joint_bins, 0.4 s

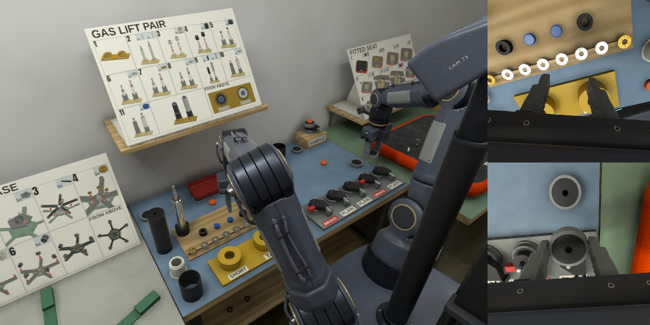R joints 12 4 -20 100 -17 66 -19, 343 -449 849, 0 0 -100, -12 -99 0, 49. L joints -21 20 -1 97 -19 71 0, 430 127 873, 0 0 -100, -47 -88 0, 48. Torso joints 334. Base. Camera -136 539 1507, 65 -51 -56, -63 -77 -4

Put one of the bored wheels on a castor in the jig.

129 105 127 152 119 125 128 93 128 128 128 128 128 128 128 111 128 128 128 128
